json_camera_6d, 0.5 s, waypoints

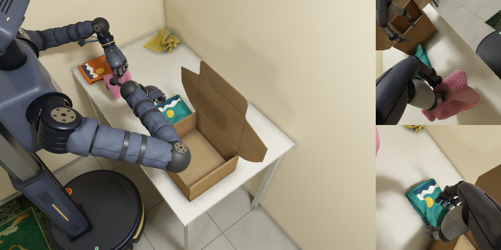R -157 -85 1271, 0 58 81, 54 -69 49, 50, tips 15 14 124, 21 79 125, 4 79 125, -12 80 122, -27 82 109. L -330 -233 1389, -4 52 85, -56 -72 41, 7, tips 15 -31 124, 21 -53 125, 4 -53 126, -12 -48 122, -28 -49 109. Base. Camera 1933, 0 -59 -81
{"right": {"position": [-0.157, -0.085, 1.271], "rotation": [-0.845, -0.434, 0.314, 0.535, -0.687, 0.492], "gripper": 0.050, "thumb": [0.015, 0.014, 0.124], "index": [0.021, 0.079, 0.125], "middle": [0.004, 0.079, 0.125], "ring": [-0.012, 0.080, 0.122], "little": [-0.027, 0.082, 0.109]}, "left": {"position": [-0.330, -0.233, 1.389], "rotation": [-0.825, 0.461, -0.326, -0.563, -0.717, 0.410], "gripper": 0.007, "thumb": [0.015, -0.031, 0.124], "index": [0.021, -0.053, 0.125], "middle": [0.004, -0.053, 0.126], "ring": [-0.012, -0.048, 0.122], "little": [-0.028, -0.049, 0.109]}, "base": [0.000, 0.000, 0.000]}

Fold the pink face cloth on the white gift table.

{"right": {"position": [-0.157, -0.085, 1.270], "rotation": [-0.840, -0.443, 0.313, 0.542, -0.680, 0.493], "gripper": 0.051, "thumb": [0.015, 0.013, 0.125], "index": [0.021, 0.079, 0.125], "middle": [0.004, 0.080, 0.125], "ring": [-0.013, 0.080, 0.122], "little": [-0.027, 0.082, 0.109]}, "left": {"position": [-0.347, -0.233, 1.379], "rotation": [-0.815, 0.472, -0.337, -0.577, -0.715, 0.394], "gripper": 0.000, "thumb": [0.016, -0.043, 0.121], "index": [0.020, -0.047, 0.123], "middle": [0.004, -0.050, 0.125], "ring": [-0.012, -0.048, 0.122], "little": [-0.028, -0.049, 0.109]}, "base": [0.000, 0.000, 0.001]}
